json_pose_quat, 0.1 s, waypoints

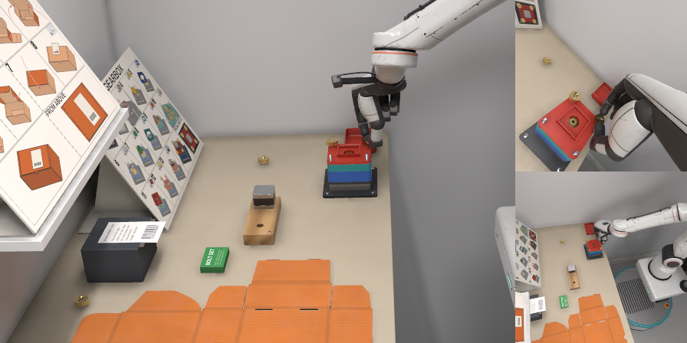R 431 -284 883, 1 -4 -100, 24 -97 4, 7, tips 24 45 154, 25 85 156, 9 62 102, -14 57 90, -30 56 81. Base. Camera 423 1433 1677, 13 -89 -44, -99 -11 -9
{"arm": {"position": [0.431, -0.284, 0.883], "rotation": [0.022, 0.992, 0.121, 0.003], "gripper": 0.007, "thumb": [0.024, 0.045, 0.154], "index": [0.025, 0.085, 0.156], "middle": [0.009, 0.062, 0.102], "ring": [-0.014, 0.057, 0.090], "little": [-0.030, 0.056, 0.081]}, "base": [0.000, 0.000, 0.000]}

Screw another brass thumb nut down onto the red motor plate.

{"arm": {"position": [0.431, -0.283, 0.882], "rotation": [0.020, 0.985, -0.171, -0.006], "gripper": 0.000, "thumb": [0.025, 0.049, 0.153], "index": [0.025, 0.081, 0.155], "middle": [0.009, 0.062, 0.097], "ring": [-0.014, 0.058, 0.086], "little": [-0.029, 0.057, 0.078]}}
